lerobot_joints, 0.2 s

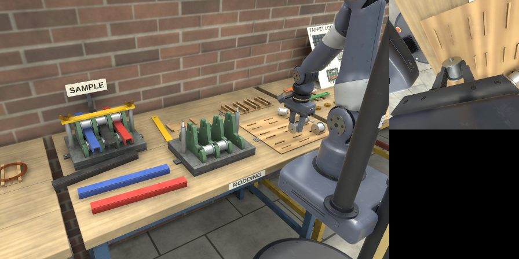R joints 12 16 128 -3 35 81, 306 -59 62, 3 -4 -100, 100 0 3, 33. Torso joints 484. Base. Camera -373 806 633, 75 -44 -50, -51 -86 0
{"j1.pos": 11.8, "j2.pos": 15.5, "j3.pos": 127.7, "j4.pos": -3.5, "j5.pos": 34.9, "j6.pos": 81.0, "grip.pos": 30, "t1.pos": 484.2, "forward.pos": 0.0, "left.pos": 0.0, "turn_left.pos": 0.0}

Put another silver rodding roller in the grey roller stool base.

{"j1.pos": -0.8, "j2.pos": 12.7, "j3.pos": 128.2, "j4.pos": -6.4, "j5.pos": 35.3, "j6.pos": 95.6, "grip.pos": 1, "t1.pos": 484.3, "forward.pos": -0.1, "left.pos": 0.2, "turn_left.pos": 0.0}
